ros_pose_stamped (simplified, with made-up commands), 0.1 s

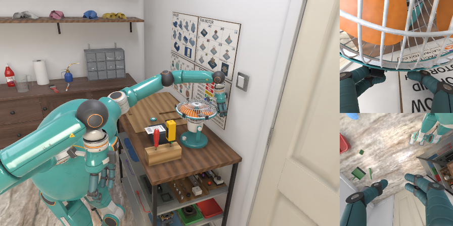R 361 -362 331, 1 0 -100, -17 99 -1, 36, tips 0 -27 145, 12 26 147, -12 26 146. L 595 534 194, 18 10 -98, -37 93 3, 40, tips 0 29 129, 12 -28 131, -12 -28 130. Base. Camera 675 -779 821, -26 86 -44, 95 31 3
right_pose: {position: {x: 0.3605, y: -0.3618, z: 0.3312}, orientation: {x: -0.086, y: 0.996, z: -0.002, w: 0.005}}
right_gripper: {position: 0.0356}
right_thumb: {thumb_x: 0.0000, thumb_y: -0.0270, thumb_z: 0.1451}
right_index: {index_x: 0.0115, index_y: 0.0257, index_z: 0.1466}
right_middle: {middle_x: -0.0115, middle_y: 0.0258, middle_z: 0.1464}
left_pose: {position: {x: 0.5954, y: 0.5343, z: 0.1941}, orientation: {x: -0.184, y: 0.977, z: 0.032, w: 0.100}}
left_gripper: {position: 0.0399}
left_thumb: {thumb_x: 0.0000, thumb_y: 0.0293, thumb_z: 0.1291}
left_index: {index_x: 0.0115, index_y: -0.0277, index_z: 0.1307}
left_middle: {middle_x: -0.0115, middle_y: -0.0278, middle_z: 0.1304}
base: {forward: 0.0000, left: 0.0000, turn_left: 0.000}

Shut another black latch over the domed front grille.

right_pose: {position: {x: 0.3606, y: -0.3620, z: 0.3311}, orientation: {x: -0.086, y: 0.996, z: -0.002, w: 0.005}}
right_index: {index_x: 0.0115, index_y: 0.0254, index_z: 0.1459}
right_middle: {middle_x: -0.0115, middle_y: 0.0255, middle_z: 0.1463}
left_pose: {position: {x: 0.5932, y: 0.5354, z: 0.1996}, orientation: {x: -0.184, y: 0.977, z: 0.033, w: 0.100}}
left_gripper: {position: 0.0401}
left_thumb: {thumb_x: 0.0000, thumb_y: 0.0297, thumb_z: 0.1298}
left_index: {index_x: 0.0115, index_y: -0.0281, index_z: 0.1303}
left_middle: {middle_x: -0.0115, middle_y: -0.0273, middle_z: 0.1305}
